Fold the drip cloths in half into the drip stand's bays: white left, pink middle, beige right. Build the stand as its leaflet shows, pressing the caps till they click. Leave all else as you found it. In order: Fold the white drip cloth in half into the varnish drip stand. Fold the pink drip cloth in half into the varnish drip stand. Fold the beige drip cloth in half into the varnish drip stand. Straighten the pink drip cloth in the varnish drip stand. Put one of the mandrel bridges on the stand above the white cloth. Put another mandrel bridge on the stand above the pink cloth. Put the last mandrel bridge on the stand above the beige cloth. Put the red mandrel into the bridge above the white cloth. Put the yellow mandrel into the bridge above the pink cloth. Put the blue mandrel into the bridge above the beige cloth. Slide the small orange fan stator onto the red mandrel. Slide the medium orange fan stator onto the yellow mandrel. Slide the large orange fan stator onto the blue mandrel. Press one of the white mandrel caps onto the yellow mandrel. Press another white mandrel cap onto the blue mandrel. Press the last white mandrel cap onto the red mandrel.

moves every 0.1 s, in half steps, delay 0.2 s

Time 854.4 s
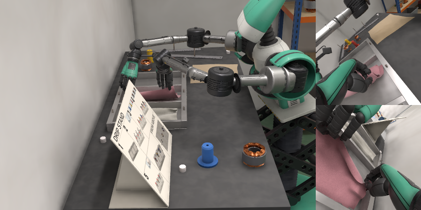C527 R449696671474597501496500400000t518550620i522560626m504554624r488551622l472554609e536652730 L497692660500600500494500400000t518453621i524439626m505440625r487447622l472445609e545645571

R501512487 L500518485e503508487
R503514489 L502520485e503510487
R501512489 L502518485e503508487
R501514489 L502520483e503510487
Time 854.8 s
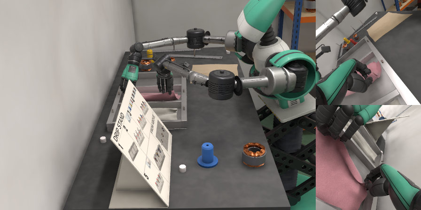C527 R450699669474597501496500400000t518550620i522560626m504554624r488551622l472554609e535653729 L498696657500600500494500400000t518453621i524439626m505440625r487447622l472445609e546647568

R501514487 L500522484e503512487
R501512487 L500520485e505510486
R501512489 L501516487e503508489
R502508493 L502508491e502504493
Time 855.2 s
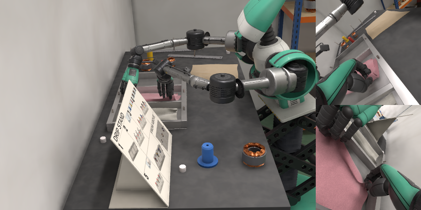C527 R450701667474597501496500400000t518550620i522560626m504554624r488551622l472554609e535654728 L498700654500600500494500400000t518453621i524439626m505440625r487447622l472445609e546649566

R501504496 L501504496e503502495
hold
hold
hold
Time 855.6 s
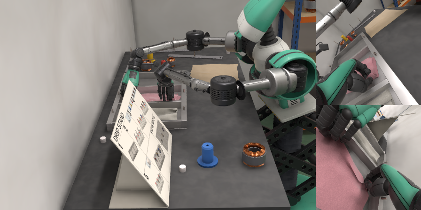C527 R450703665474597501496500400000t518550620i522560626m504554624r488551622l472554609e535655728 L498702652500600500493500400000t518453621i524439626m505440625r487447622l472445609e547650565

R502496500 L500498502502500500500t501478488
R501494498498502500500t500513493i498482493m500496498r500502500l500501500 L501494504t500486493i496517493m500507497r500498500l500498500
R499494496t498494501i499494497m500504500r500509500l500508501 L501494506t498503501i497506497m500501499r500493500l500493500
R499496496t497486504i499497499m500504501r500507500l500507500 L502494508t497513504i498502499m499500500r500493500
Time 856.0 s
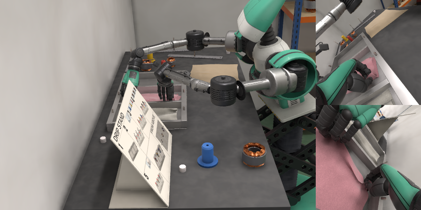C527 R451703665474597501496500400000t518550620i522560626m504554624r488551622l472554609e535655728 L498702652500600501494501400000t518453621i524439626m505440625r487447622l472445609e547650565

R501496496t497479504i500504499m500510501r500509500l501508500 L501496506t498519504i500497499m500495500r500491500l500491500
R501496498t497483504i500502500m500505501r500503500l500504500 L501498504t498515503i500498500m500498500r500497500l501496500
R501496498t499489501i500506500m500506500r500507500l500507500 L501498504t499509501i500495500m500495500r500495500l501494500
R500496498t500498500i500502500m500502500r500503500l500504500 L501496506500498500500t500502500i500498500m500498500r500498500l500498500
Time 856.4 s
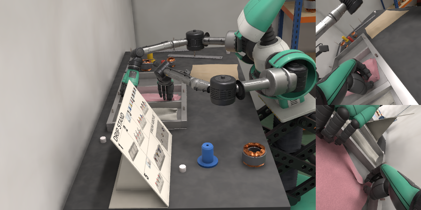C527 R450702664474597501495499400016t515531624i521562625m504563625r488561621l473563609e535655728 L498701654500600501494501400017t515469625i521438625m504437625r487438622l472436609e547650566

R501492498t501498500i500504500m500503500r500505500l500504500 L501492506t500501499i500496500m500497500r500496500l500496500
R502488500l500502500 L501488506t500501500m500498500l500498500
R502482501t500499500r500502500 L500482508t500501500
R505476503 L501476510
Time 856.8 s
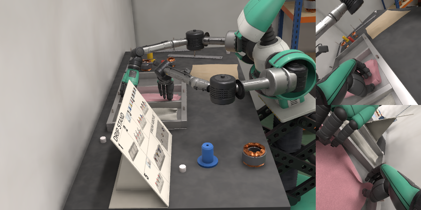C527 R450701664474597501495499400023t515527625i521566625m504566625r487566622l472568609e535654727 L498700655500600501494501400023t515472624i521434625m504434625r487434622l473432609e546649566

R505466503 L502466510
R505460505 L502458510
R506454507 L502454508e500472508
R506450509 L502452508
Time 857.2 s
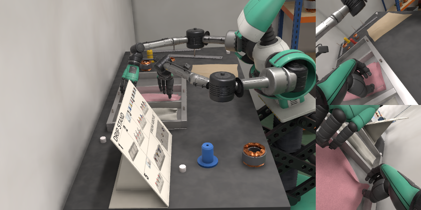C527 R451695664474596500495499400024t515527624i521566625m504566625r487567622l472569609e535653728 L498695657500600501494501400024t515473624i521433625m504434625r487433622l473431609e546648567

R506450509 L500452508
R506454509 L501456506
R504464507 L501468504
R503472505 L500478502
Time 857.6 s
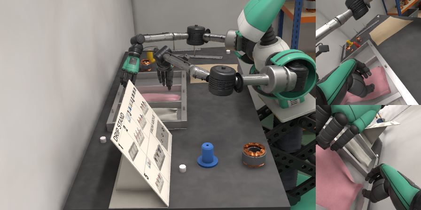C527 R452684666474596501495499400024t515527624i521566625m504566625r487567622l472569609e536648730 L498684659500600500494500400024t515473624i521433625m504434625r487433622l473431609e546642570

R502486501 L500488502
hold
hold
R500498500
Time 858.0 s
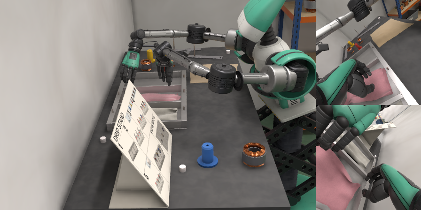C527 R453681667474597501495499400024t515527624i521566625m504566625r487567622l472569609e536647730 L498681659500600500494500400024t515473624i521433625m504434625r487433622l473431609e546640570

Rt500498500i500502500m500502500r500502500l500502500
R500500500496500499500
R498502500491498496500t500498500i500502500m500502500r500502500l500502500
R494504501484498496500t500496500i500504500m500504500r500504500l500504500
R493508498480498495500t500498500i500502500m500502500r500502500l500503500
R493508498478498493500t500494500i500506500m500506500r500506500l500506500e500514498
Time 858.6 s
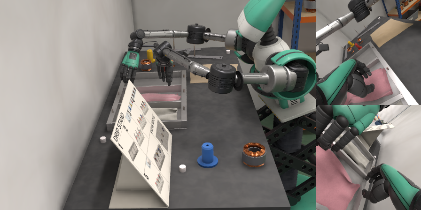C527 R453681667475597497496496400028t515525624i521568625m504568625r487569622l472570609e536648730 L498681659500600500494500400024t515473624i521433625m504434625r487433622l473431609e546640570

R495510497478498493500t500498500i500502500m500502500r500502500l500502500
R494510500478498493500t500493500i500506500m500507500r500506500l500506500
R496514499478498493500t500498500i500501500m500502500r500501500l500502500
R496514499478498493500t500493500i500506500m500506500r500506500l500506500
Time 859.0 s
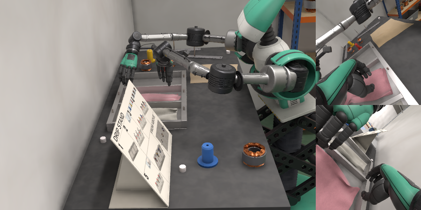C527 R451683666480596480497479402038t515521624i521574626m504573625r487574622l472576609e535652729 L498681659500600500494500400024t515473624i521433625m504434625r487433622l473431609e546641570

R496516499480498493500t500498500i500502500m500501500r500502500l500501500
R495516497480498493500t501493500i500507500m500506500r500507500l501506500
R497518497480498495500t501498500i500502500m500501500r500502500l501502500
R497518497483498496500t500494500i500506500m500506500r500506500l500506500
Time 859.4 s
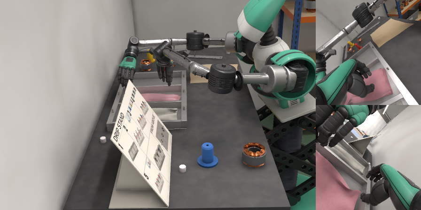C527 R450686665486592464497463407048t514515624i521578626m504578625r487579622l472581610e534658726 L498681659500600500494500400024t515473624i521433625m504434625r487433622l473431609e546641570

R499520496487500497500t500498500i500501500m500502500r500501500l500501500
R499522494493500498500t500493500i500506500m500507500r500506500l501503500
R499524496t500498500i500502500m500502500r500502500l500502500
R500524494t500496500i500505500m500505500r500505500l500503500
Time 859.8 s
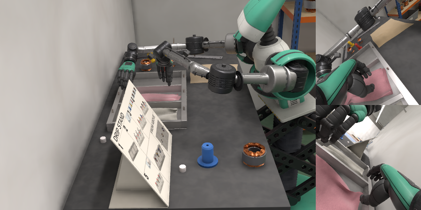C527 R450690663489588453496453412058t515510625i521583626m504583626r487584622l472586610e534662724 L498681659500600500494500400024t515473624i521433625m504434625r487433622l473431609e546641570

R500524494l500503499
R500522492t500497500l500503499
R499520490
R498514484
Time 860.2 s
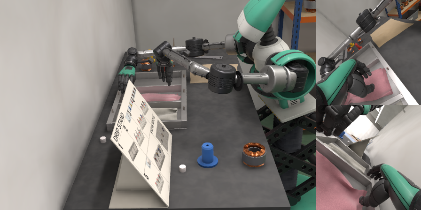C527 R450695662489588453496452412067t515506625i521588626m504588626r487589622l473588609e534664723 L498681659500600500494500400024t515473624i521433625m504434625r487433622l473431609e546641570

R499510480
R500506475
R500502475
R498500476
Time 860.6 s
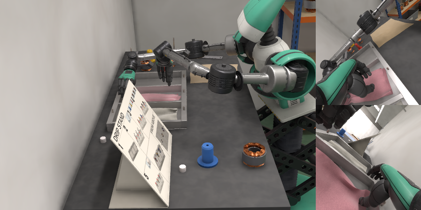C527 R449698659489588453496453412069t515505625i521589626m504589626r487589622l472591609e533665721 L498681659500600500494500400024t515473624i521433625m504434625r487433622l473431609e546641570

R497500474e495492487
R497500474
R498500476
R500500475
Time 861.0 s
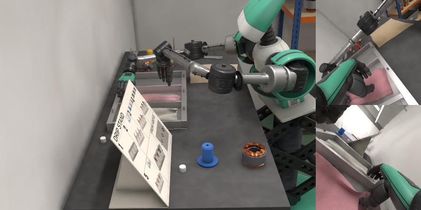C527 R449699653489588453496453412069t515505625i521589626m504589626r487589622l472591609e532665718 L498681659500600500494500400024t515473624i521433625m504434625r487433622l473431609e546641570

R500498475
R500498475
R498498476
R499498480
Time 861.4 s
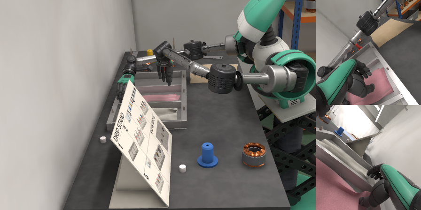C527 R449699647489588453496453412069t515505625i521589626m504589626r487589622l472591609e531665714 L498681659500600500494500400024t515473624i521433625m504434625r487433622l473431609e546641570

R498500486
R500500492
hold
hold
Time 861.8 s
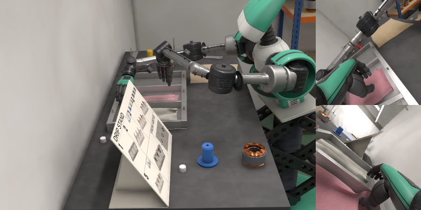C527 R448699643489588453496453412069t515505625i521589626m504589626r487589622l472591609e530665712 L498681659500600500494500400024t515473624i521433625m504434625r487433622l473431609e546641570

hold
R502496508
R502492516
R504486522504500499500
R505482526508500500500
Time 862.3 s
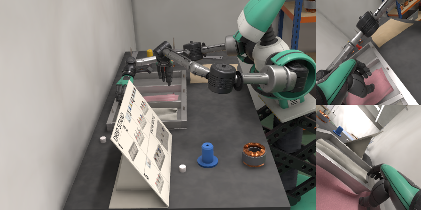C527 R448698644489588453496453412069t515505625i521589626m504589626r487589622l472591609e531665713 L498681659500600501494501400024t515473624i521433625m504434625r487433622l473431609e546641570

R505476526511500501500
R505470521513500501500
R505468519515500500500
R506468517515500500500
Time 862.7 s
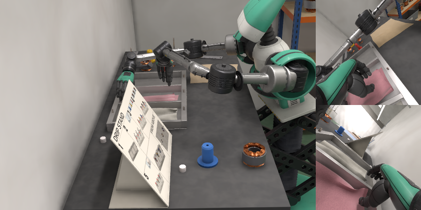C527 R449695650489590459496458409069t515505625i521589626m504589626r487589622l472591609e531661718 L498681659500600500494501400024t515473624i521433625m504434625r487433622l473431609e546641570

R506468517515502500500
R508468516517500502500t500501500i500499500m500499500r500499500l500499500
R511470518519500503500t500504500e504464515
R513470517521500503500t500502500m500498500r500498500l500499500
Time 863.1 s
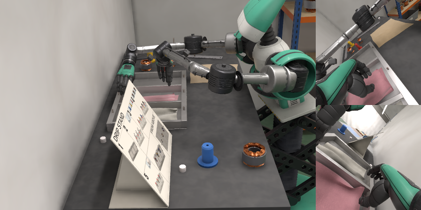C527 R450689654488594468496467406069t515505625i521589626m504589626r487589622l472591609e532657720 L498681659500600501494501400024t515473624i521433625m504434625r487433622l473431609e546641570

R514470515521502503500t500504500i500498500
R516472514521502503500t500510500i500494500m500496500r500498500l499502499
R516472514522500505500t500501500i500501500m500499500l499502499
R518474514522500505500t500506500i500497500m500497500l499502499
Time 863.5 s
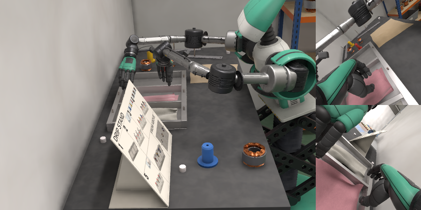C527 R453682658485598485495484401064t515508625i521587626m504587626r487588622l473586610e533648724 L498681659500600500494501400024t515473624i521433625m504434625r487433622l473431609e546641570

R515478511519500501500t500496500i500501500m500500499r500499500l499503499
R510484508513500501500i500499500
R505490503506500500500m500501500
R502496501
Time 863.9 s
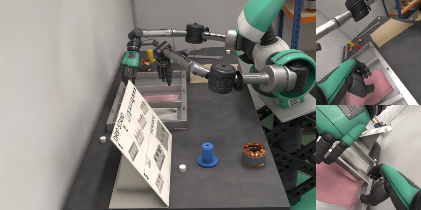C527 R456677662483599499496498400058t515512625i521585626m504585625r487586622l473584610e534644725 L498681659500600500494500400024t515473624i521433625m504434625r487433622l473431609e546640570

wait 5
R502498500
hold
hold
hold
